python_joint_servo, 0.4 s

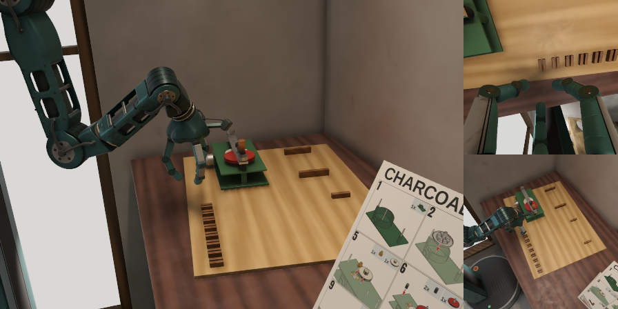R joints 23 2 126 38 -106 130, 385 -55 102, 1 0 -100, -70 -71 0, 45, tips 0 -31 152, 27 15 152, -27 15 152. Torso joints 756. Base. Camera 241 -1107 562, 21 91 -37, 97 -25 -5
arm.servo_j([0.393, 0.032, 2.196, 0.670, -1.847, 2.271])
arm.gripper.move(0.045)
arm.move_thumb(0.000, -0.031, 0.152)
arm.move_index(0.027, 0.015, 0.152)
arm.move_middle(-0.027, 0.015, 0.152)
torso.move(0.756)
base.move(0.000, 0.000, 0.000)

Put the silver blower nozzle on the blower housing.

arm.servo_j([0.393, 0.070, 2.241, 0.687, -1.914, 2.328])
arm.gripper.move(0.046)
arm.move_middle(-0.027, 0.016, 0.152)
